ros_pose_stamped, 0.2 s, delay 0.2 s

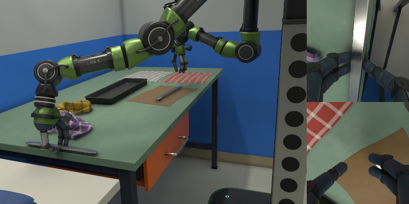R 456 -321 897, 0 0 -100, -79 61 0, 33, tips 0 -26 146, 12 25 147, -12 24 146. L 586 573 815, -1 -27 -96, 0 96 -27, 17, tips 0 15 144, 12 -19 147, -12 -19 146. Base. Camera -39 1265 1204, 37 -89 -28, -93 -37 -5
right_pose: {position: {x: 0.4563, y: -0.3213, z: 0.8975}, orientation: {x: -0.440, y: 0.898, z: 0.000, w: 0.002}}
right_gripper: {position: 0.0333}
right_thumb: {thumb_x: 0.0000, thumb_y: -0.0258, thumb_z: 0.1456}
right_index: {index_x: 0.0115, index_y: 0.0249, index_z: 0.1470}
right_middle: {middle_x: -0.0115, middle_y: 0.0243, middle_z: 0.1462}
left_pose: {position: {x: 0.5860, y: 0.5731, z: 0.8154}, orientation: {x: -0.001, y: -0.990, z: 0.139, w: 0.002}}
left_gripper: {position: 0.0170}
left_thumb: {thumb_x: 0.0000, thumb_y: 0.0155, thumb_z: 0.1442}
left_index: {index_x: 0.0115, index_y: -0.0187, index_z: 0.1466}
left_middle: {middle_x: -0.0115, middle_y: -0.0186, middle_z: 0.1464}
base: {forward: 0.0000, left: 0.0000, turn_left: 0.000}

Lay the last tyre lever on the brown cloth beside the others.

right_pose: {position: {x: 0.4561, y: -0.3216, z: 0.8973}, orientation: {x: -0.440, y: 0.898, z: 0.000, w: 0.002}}
right_gripper: {position: 0.0335}
right_thumb: {thumb_x: 0.0000, thumb_y: -0.0259, thumb_z: 0.1457}
right_index: {index_x: 0.0115, index_y: 0.0248, index_z: 0.1471}
right_middle: {middle_x: -0.0115, middle_y: 0.0245, middle_z: 0.1462}
left_pose: {position: {x: 0.5845, y: 0.5633, z: 0.8243}, orientation: {x: -0.001, y: -0.991, z: 0.134, w: 0.004}}
left_gripper: {position: 0.0025}
left_thumb: {thumb_x: 0.0000, thumb_y: -0.0039, thumb_z: 0.1359}
left_index: {index_x: 0.0115, index_y: 0.0009, index_z: 0.1386}
left_middle: {middle_x: -0.0115, middle_y: 0.0009, middle_z: 0.1384}
base: {forward: -0.0001, left: -0.0001, turn_left: 0.000}
